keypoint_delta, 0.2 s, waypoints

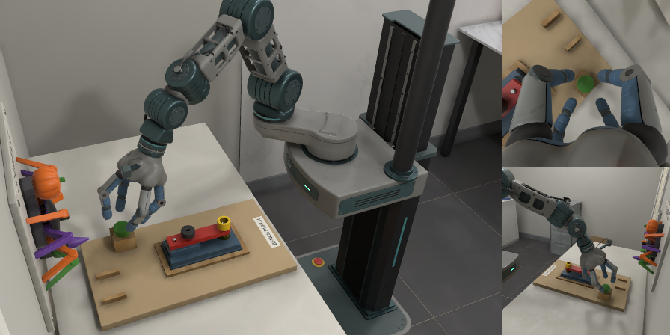R -254 838 920, -36 88 -30, -46 11 88, 62, tips 0 -40 158, 41 0 157, 0 40 157, -40 0 158. Base. Camera 939, 2 60 80, 100 -3 0

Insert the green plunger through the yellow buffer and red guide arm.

R493498493505509517514504500t500506500i495500500m500496501r505500500
